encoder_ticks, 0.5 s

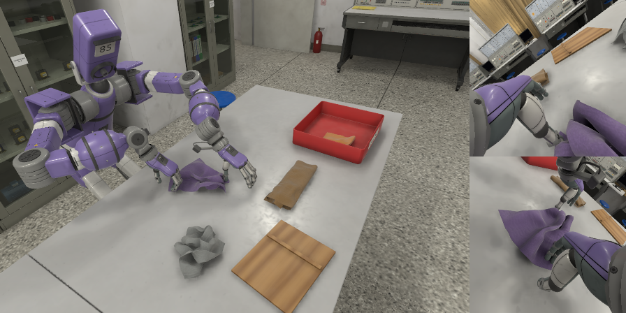R joints 125 48 -88 114 74 -71 47, 513 -101 821, -21 -2 -98, 90 39 -20, 41, tips 15 19 124, 21 75 125, 4 75 125, -13 76 121. L joints 133 14 -109 64 62 -52 67, 743 32 821, 13 0 -99, -99 0 -13, 90, tips 16 6 124, 21 -99 125, 4 -99 125, -12 -99 122. Torso joints 262. Base. Camera 1199 -678 1543, -44 68 -59, 85 52 -4
3469,2590,1049,3348,2890,1240,2584,41,15,19,124,21,75,125,4,75,125,-13,76,121,3562,2203,806,2777,2758,1461,2807,90,16,6,124,21,-99,125,4,-99,125,-12,-99,122,262,0,0,2048

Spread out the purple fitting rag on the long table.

3474,2628,1044,3462,2844,1189,2754,42,15,19,124,21,75,125,4,76,125,-12,76,121,3573,2265,790,2814,2760,1487,2790,89,13,5,125,21,-98,125,4,-99,125,-12,-98,122,261,0,0,2048
